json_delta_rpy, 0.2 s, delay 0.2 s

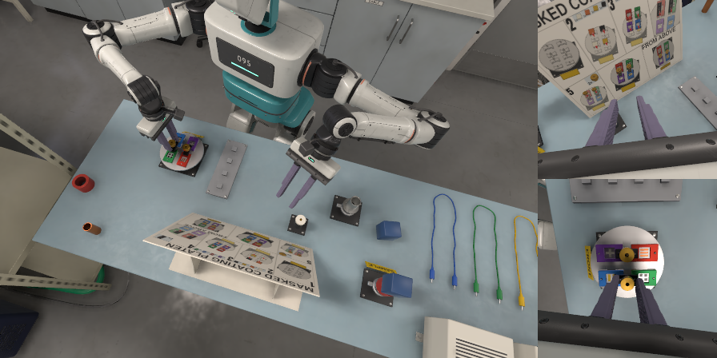R 414 -135 81, 0 0 -100, 99 10 0, 32. L 413 317 191, 57 -10 -82, -18 -98 0, 36. Base. Camera 676 383 910, -36 -18 -92, -53 85 4

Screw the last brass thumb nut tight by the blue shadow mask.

{"right": {"position": {"x": 0.2, "y": 0.0, "z": 0.3}, "rotation": {"roll": 0.1, "pitch": -0.1, "yaw": 23.5}}}
